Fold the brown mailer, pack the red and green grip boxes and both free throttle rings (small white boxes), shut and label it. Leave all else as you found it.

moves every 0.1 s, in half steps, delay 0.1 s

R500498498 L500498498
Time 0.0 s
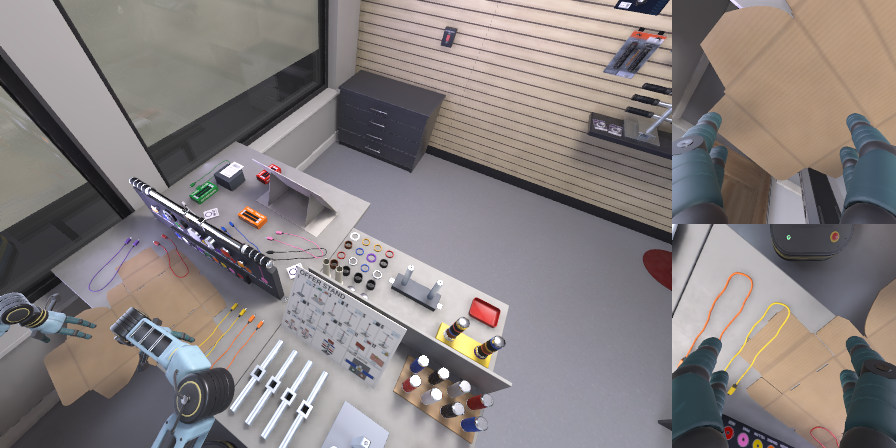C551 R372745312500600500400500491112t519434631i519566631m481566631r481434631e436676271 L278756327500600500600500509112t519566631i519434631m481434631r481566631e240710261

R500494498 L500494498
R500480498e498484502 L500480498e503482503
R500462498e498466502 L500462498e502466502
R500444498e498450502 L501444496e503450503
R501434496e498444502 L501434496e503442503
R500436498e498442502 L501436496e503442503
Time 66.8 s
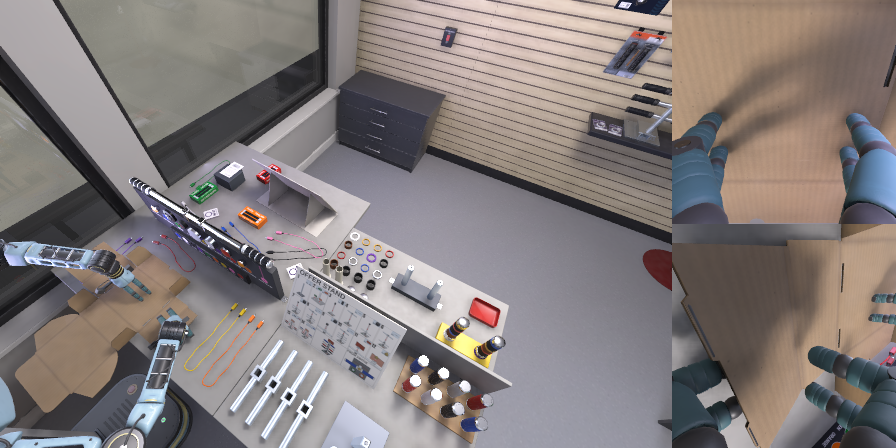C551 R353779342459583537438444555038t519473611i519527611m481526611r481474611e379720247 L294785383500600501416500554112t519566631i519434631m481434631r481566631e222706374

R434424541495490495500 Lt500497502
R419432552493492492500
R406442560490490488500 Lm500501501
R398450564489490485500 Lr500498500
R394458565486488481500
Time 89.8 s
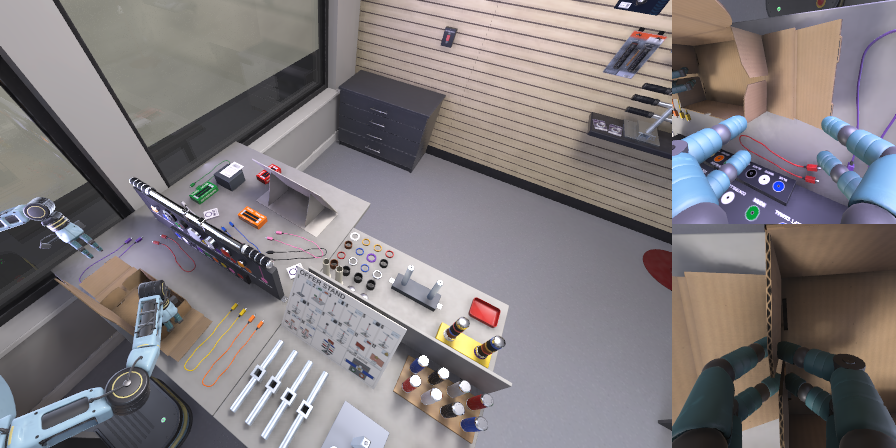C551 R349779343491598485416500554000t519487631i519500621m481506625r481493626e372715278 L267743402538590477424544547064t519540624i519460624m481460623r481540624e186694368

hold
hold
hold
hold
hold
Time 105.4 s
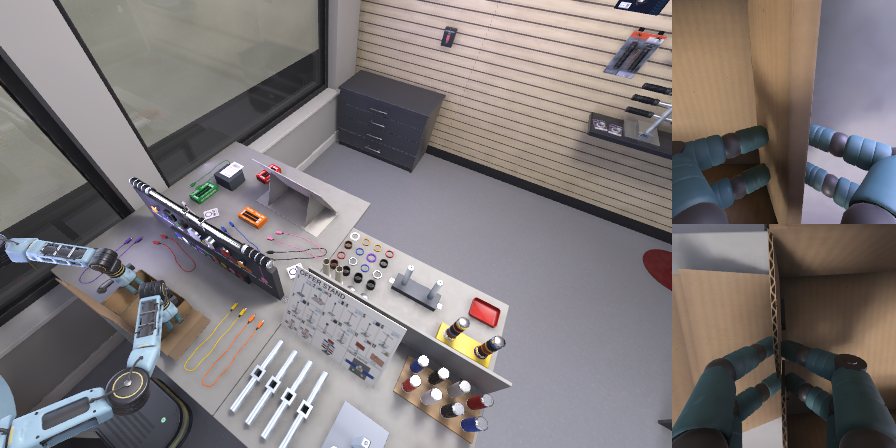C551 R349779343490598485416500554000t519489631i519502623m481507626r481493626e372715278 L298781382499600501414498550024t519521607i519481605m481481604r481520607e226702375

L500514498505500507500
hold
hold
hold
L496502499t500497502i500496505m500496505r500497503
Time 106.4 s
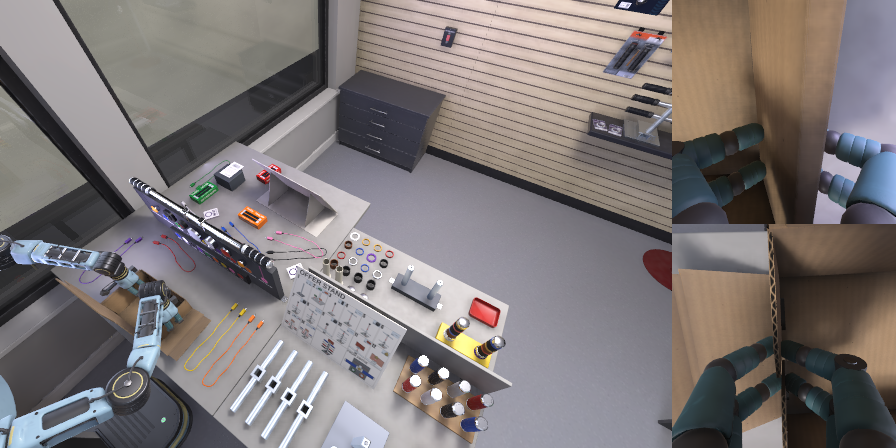C551 R349779343490598485416500554000t519489631i519502623m481507626r481493626e372715278 L298783382494600504414493550023t519516609i519477609m481478609r481516609e229703374

L498500500491500484500t500494495i500513492m500513493r500490493
L498500500490500481500t500490491i500521485m500520486r500484486
L498498502488500481500t500489491i500521484m500520485r500482485
L498496502490500481500i500518486r500484487
L498496500t500493495i500513491m500513491r500488491
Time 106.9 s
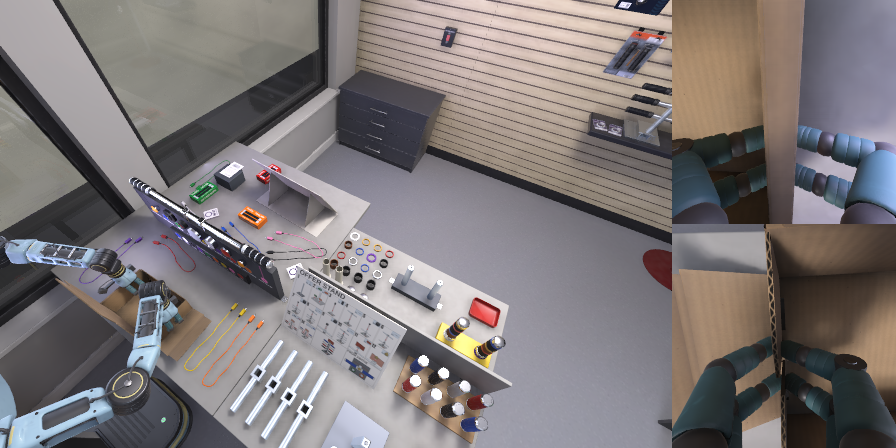C551 R349779343490598485416500554000t519489631i519502623m481506626r481493626e372715278 L297783382505600497414505550005t519510605i519488603m481488603r481509603e224704375

Li500508495m500508495r500491495
hold
hold
hold
L498500498498502500500t500496496m500509493
L498500498501502504500t500498498i500505496m500506496r500495497
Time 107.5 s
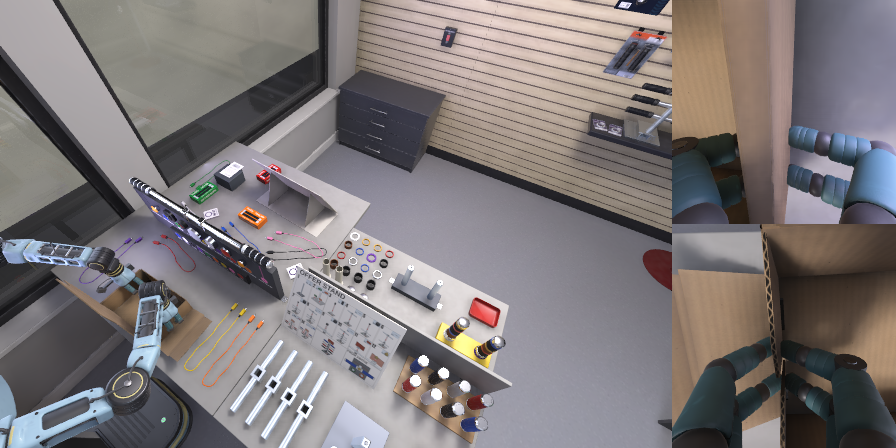C551 R349779343490598485416500554000t519489631i519502623m481506626r481493626e372715278 L297783382509600495414510550004t519509605i519488604m481488604r481508604e221704375

L498502498507502514500t500500499i500503498m500503498r500497499
L500508498509502516500t500501500i500501499m500501499r500499500e535492499
L500520498507502514500t500501500i500499500m500499500r500500501
L500524498t500501501i500499501r500500501
L501522496t500501501i500498501m500498501r500500501
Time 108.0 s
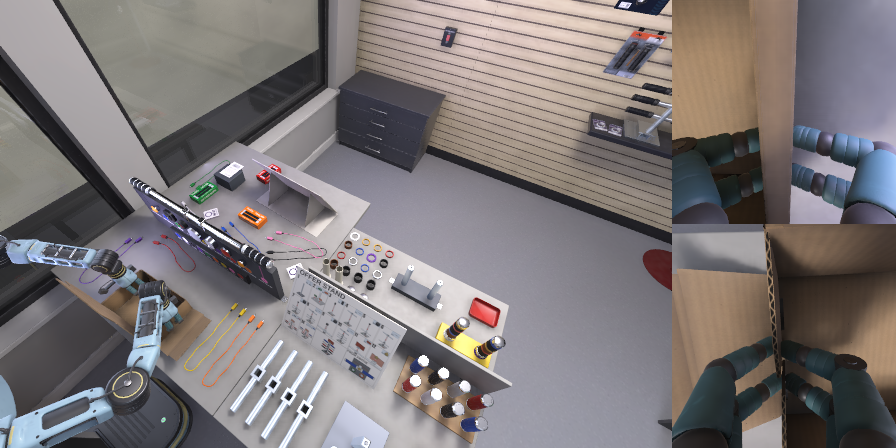C551 R349779343491598485416500554000t519489631i519502623m481507626r481493626e372715278 L297785383501600499414502551007t519511605i519487605m481487605r481510605e225704375

L501520496t500497501i500502501m500502501r500496501
L501516496t500497500r500497500
L501516496500500500500m500503500
L501518496m500503499r500497500
L501520496t500498500
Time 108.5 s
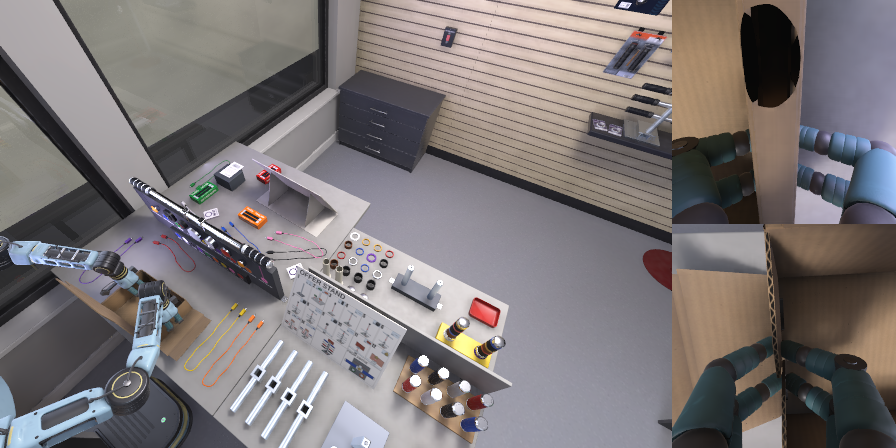C551 R349779343491598485416500554000t519489631i519502623m481507626r481493626e372715278 L297787383501600500414501551006t519510607i519488606m481488606r481510606e226705374

Lm500501500r500496499
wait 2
Rt500514493i500490495m500490495r500512494
Rt500498501i500506506m500506504r500496504
Rt500471506i500534513m500530510r500470510
Rt499454503i500556509m500551507r500449507
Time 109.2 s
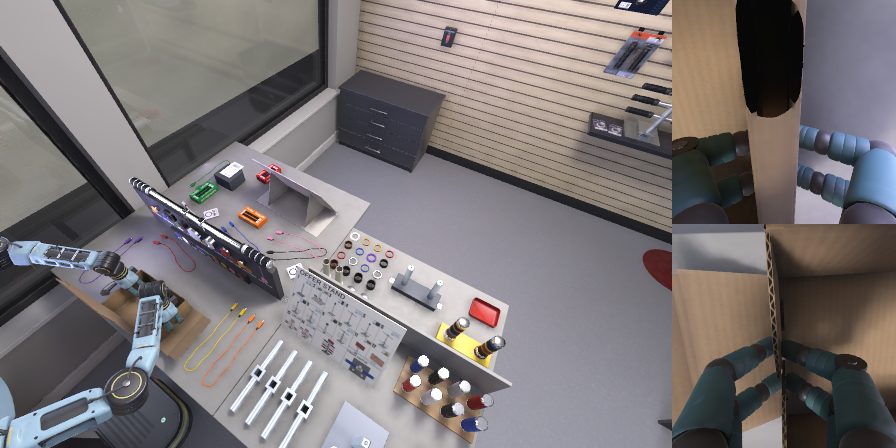C551 R349779343491598485416500554000t519489631i519504624m481507626r481492626e372715278 L297787383501600500414501551005t519509607i519488606m481488606r481509607e226705374

Rt499450498i500552503m500552501r500447501
Ri500538496m500537496
Rr500478495
hold
Rr500497499
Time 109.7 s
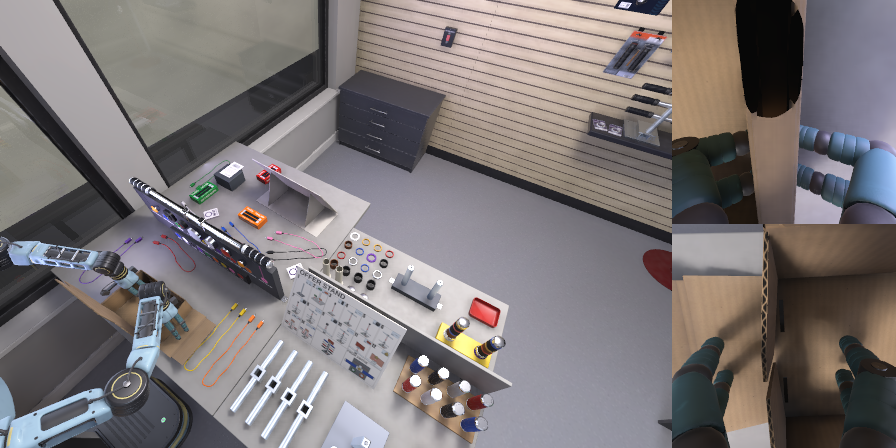C551 R349779343490598485416500554111t518435632i519562632m481563632r481437632e372715278 L297787383501600500414501551005t519509607i519488606m481488606r481509607e226705374

Rm500501500
R502482500504500499500t500512500i500489500m500488500r500513500 L501518496
R502450500509498494500 L498514498
R502412500516496491500i500489500m500489500r500511500 L498512498
R504382499521494488500t500509499i500490499m500490499r500510499e534450475
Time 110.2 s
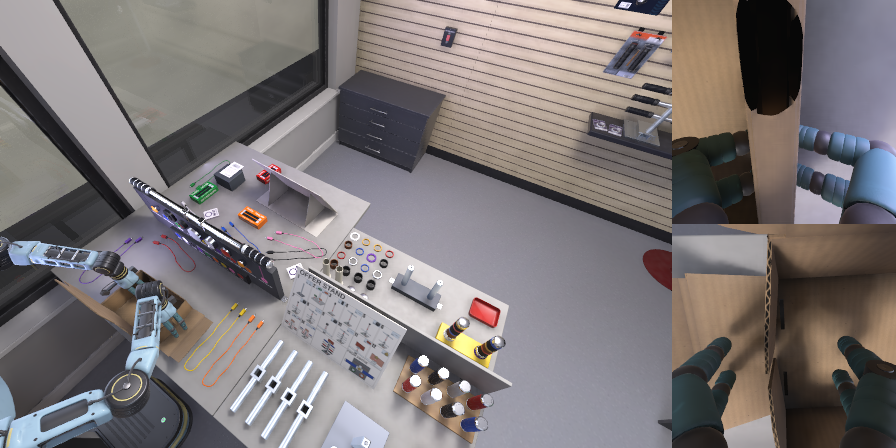C551 R349775343492599488416500554096t518445632i519556632m481556632r481444632e373714277 L297787383501600500414501551005t519509607i519488606m481488606r481509607e226705374

R522374494524494493500t500510499i500490499m500489499r500511499 L498512498
R554382487525496505500t500511497i500490497m500489496r500511496
R585398477526498522500t500507495i500493496m500493496r500507496
R610414472526500532500t500510500i500485500m500485500r500515500
R624428465525500538500t500501497i500497496m500497495r500503495
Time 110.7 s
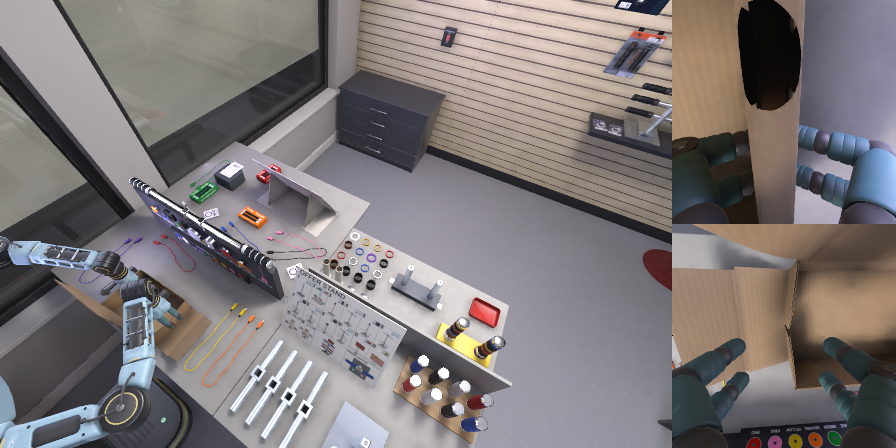C551 R358752341490599505414489551069t518458628i519543629m481542628r481458628e381705267 L297787383501600500414501551005t519509607i519488606m481488606r481509607e226705374

R632442458524500540500t500506499i500490499m500490499r500510499
R626460455522500540500t500514496i500479495m500480495r500520495
R613480450520500533500t500500499i500500499m500501499r500500499
R584496459515500524500t500504498i500492497m500493497r500508497
R551500474509500514500t500491498i500514497m500514498r500486498
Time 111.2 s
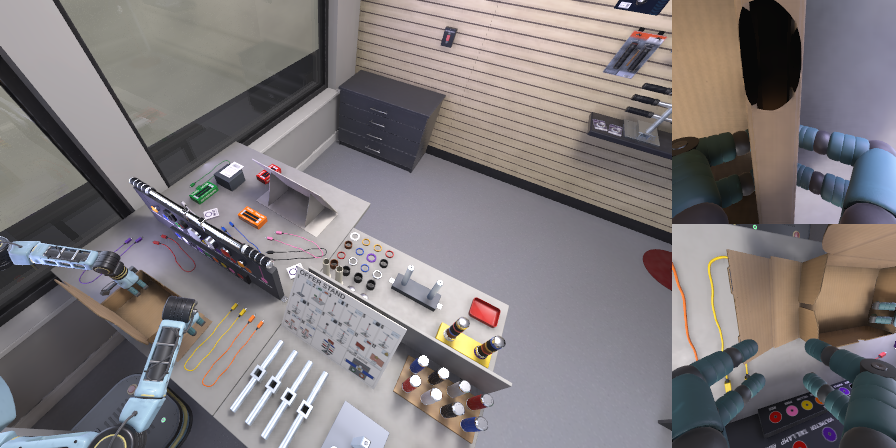C551 R381743333465591520421459546045t519467626i519528627m481529626r481472626e385702249 L297787383501600500414501551005t519509607i519488606m481488606r481509607e226705374

R523502489t500500499i500502499m500501499r500498499
Rt500494498i500511498m500510499r500489499
Rt500496499
Rm500506499
hold
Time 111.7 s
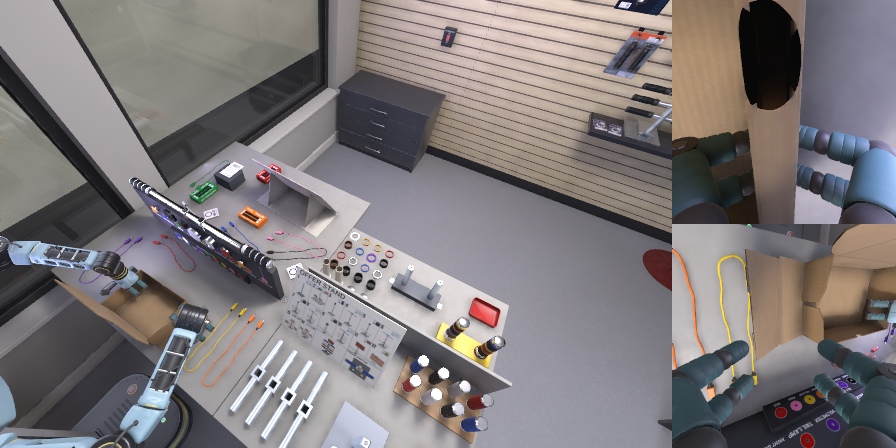C551 R386743331460589523423454545061t519461624i519538624m481538624r481462624e385702246 L297787383501600500414501551005t519509607i519488606m481488606r481509607e226705374

hold
R521524486502500502500
R545552473
R570580458503500505500
R580594452505500507500
R568602457505500507500e494522499
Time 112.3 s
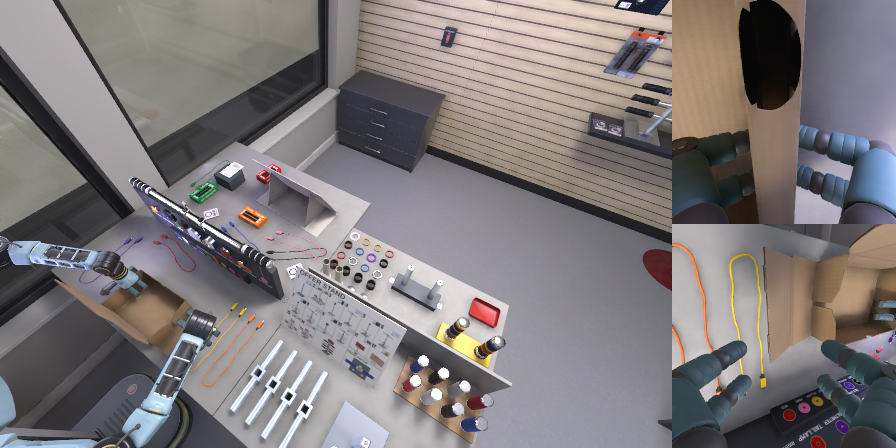C551 R392749328459588524424453544064t519460624i519540623m481540623r481460624e385704244 L297787383501600500414501551005t519509607i519488606m481488606r481509607e226705374

R549606470505500507500e492526510
R524606483503500505500
R505600495503502505500
R482582508
R463560521
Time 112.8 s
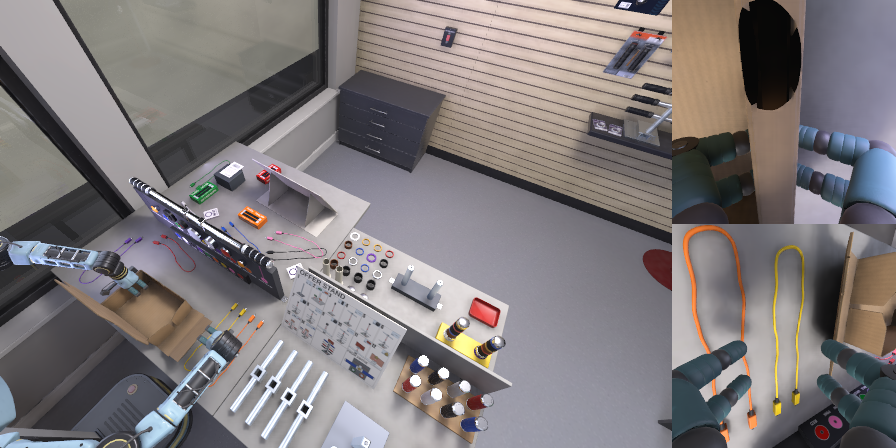C551 R401770322454585527427447543064t519460624i519540623m481540623r481460624e383710246 L297787383501600500414501551005t519509607i519488606m481488606r481509607e226705374

R446528532502500500500
R437496538502500502500
R435464537503500505500
R435440537505500507500
R430428540505500507500
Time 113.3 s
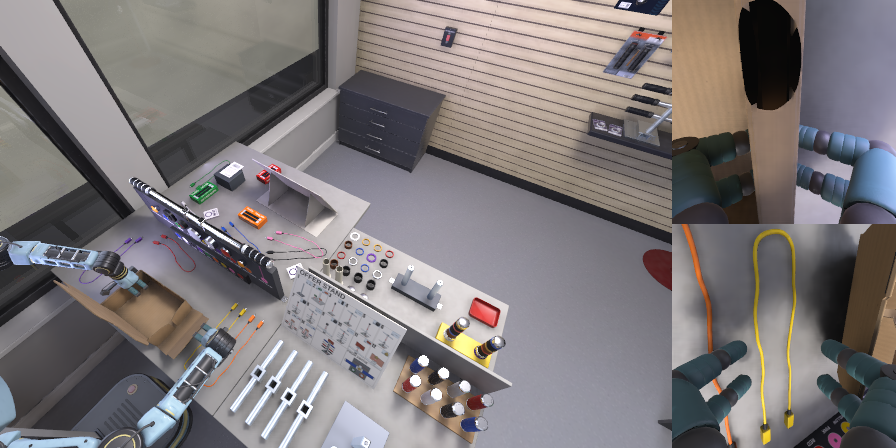C551 R391775328453584528428445542064t519460624i519540623m481540623r481460624e382713247 L297787383501600500414501551005t519509607i519488606m481488606r481509607e226705374

R423426545e507482504
R416428548500500502500
R412434551
R407448554498500498500
R402466557499500496500
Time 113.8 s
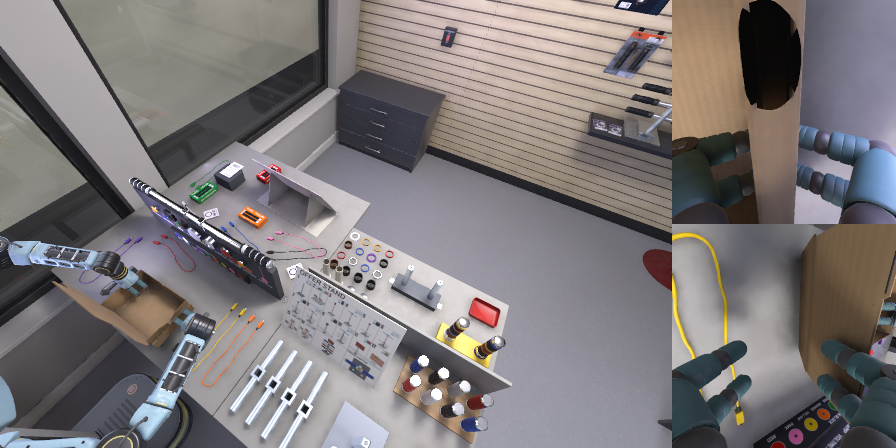C551 R376761337451582529429443542064t519460624i519540623m481540623r481460624e383710247 L297787383501600500414501551005t519509607i519488606m481488606r481509607e226705374

R400488556
R404508555499500496500
R416524548497500495500
R428536542495500493500
R442544533488500481500
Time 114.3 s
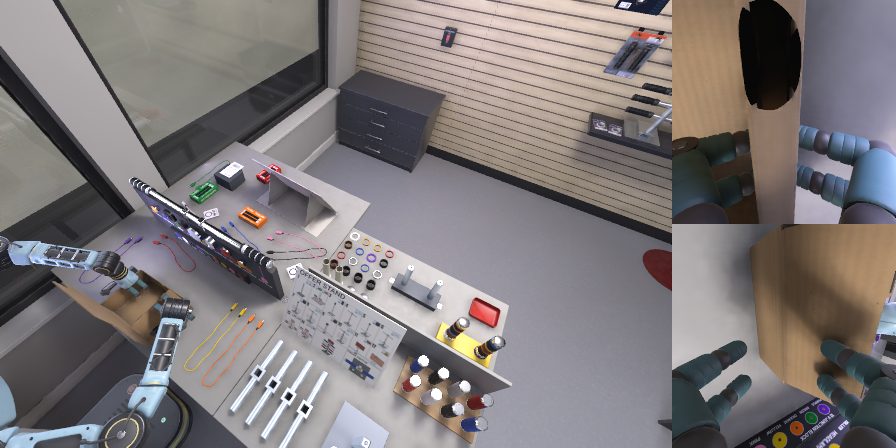C551 R357759348453584528428446543063t519460624i519540623m481540623r481460624e381712256 L297787383501600500414501551005t519509607i519488606m481488606r481509607e226705374

R454548525480500467500i500501501
R465550519473498453500e477490579
R475552513467500442500m500502501
R484554509464500437500
R491550506468500440500m500502501
